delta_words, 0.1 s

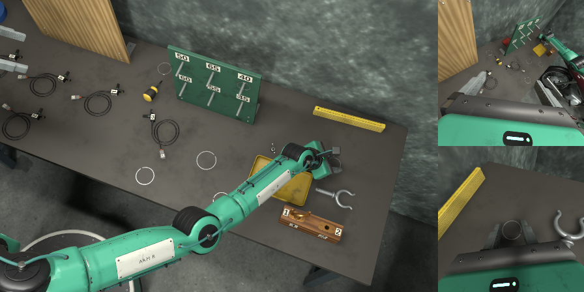R 366 1273 471, 71 68 17, 25 -1 -97, 44. L -505 896 630, 76 64 11, 29 -20 -94, 110. Base. Camera 1289, 0 92 38, 100 0 0

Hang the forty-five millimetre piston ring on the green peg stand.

R up 25 away 1 tipaway 2 ccw 3 tipright 2 close 3 L right 1 tipaway 0 B500500500
